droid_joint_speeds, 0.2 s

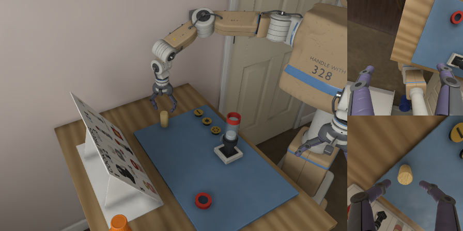R joints 96 66 -125 60 -65 16 -28, 345 -616 124, 0 0 -100, -43 90 0, 58, tips 0 -38 146, 0 37 147. L joints 127 -5 -125 76 -62 44 -100, 427 78 328, 0 0 -100, 0 -100 0, 126, tips 0 75 146, 0 -74 147. Torso joints 743. Base. Camera 1100 98 978, -57 -50 -65, -64 76 -2

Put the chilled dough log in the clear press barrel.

[-0.33, -0.08, 0.04, -0.12, 0.26, 0.06, 0.09, 0.73, 0.000, 0.063, -0.010, 0.000, -0.101, -0.020, 0.00, 0.00, 0.00, 0.00, 0.00, 0.00, 0.00, 0.00, 0.000, 0.000, 0.000, 0.000, 0.000, 0.000, 0.000, 0.000, 0.000, 0.00]
